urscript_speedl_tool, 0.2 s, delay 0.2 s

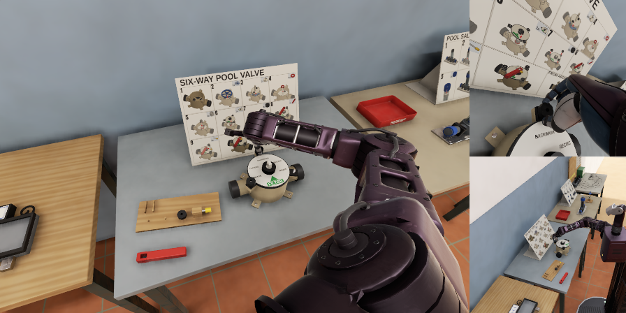R 75 540 514, 0 100 0, 33 0 95, 7, tips 2 25 103, 16 53 105, 5 38 52, -9 36 47, -18 35 43. Base. Camera 1463, 0 75 66, 100 0 0

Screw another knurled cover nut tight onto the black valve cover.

speedl(in_tool([-0.006, -0.001, -0.010, 0.00, 0.00, 0.00]), a=5)
rq_move(255)
set_thumb([-0.090, -0.165, 0.075])
set_index([-0.015, 0.145, 0.075])
set_middle([0.000, 0.000, 0.000])
set_ring([0.000, 0.000, 0.000])
set_little([0.000, 0.000, 0.000])
set_base([0.000, 0.000, 0.00])
